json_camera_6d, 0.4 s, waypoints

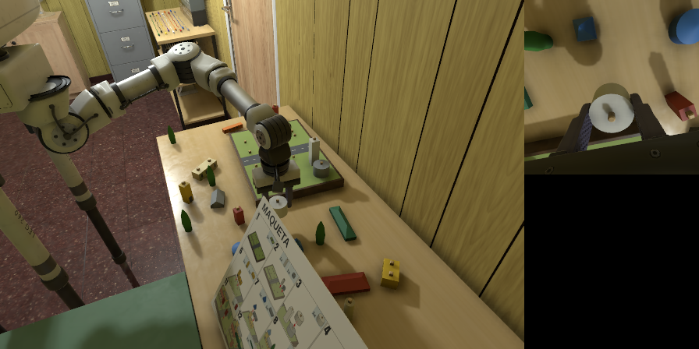R 42 80 879, 7 78 62, -96 22 -16, 49. Base. Camera 686, -8 -78 -62
{"arm": {"position": [0.042, 0.080, 0.879], "rotation": [0.266, 0.583, -0.768, -0.961, 0.222, -0.165], "gripper": 0.049}, "base": [0.000, 0.000, 0.000]}

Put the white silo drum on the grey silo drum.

{"arm": {"position": [0.134, -0.029, 0.944], "rotation": [0.267, 0.584, -0.766, -0.961, 0.222, -0.165], "gripper": 0.039}, "base": [0.000, 0.000, 0.000]}
